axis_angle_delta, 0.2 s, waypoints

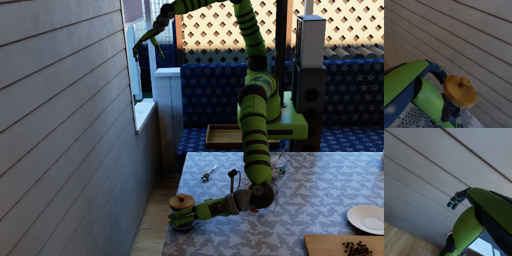R 623 7 350, 0 0 -100, 100 0 0, 118, tips 15 -28 141, 23 110 144, 6 110 144. L 353 905 43, 66 -53 -53, -66 -74 -9, 92, tips 15 13 145, 23 -94 144, 6 -95 144. Camera 201 1884 724, 11 -92 -37, -99 -10 -5

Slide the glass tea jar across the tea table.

right position: 0.0 0.0 0.0; rotation: 0.77 -0.63 -0.08 0.1
left position: 0.8 -0.7 -0.6; rotation: 0.68 -0.10 -0.72 0.6; gripper: 9.6; thumb: 0.0 0.3 -0.2; index: 0.0 -0.3 0.0; middle: 0.0 -0.2 0.0
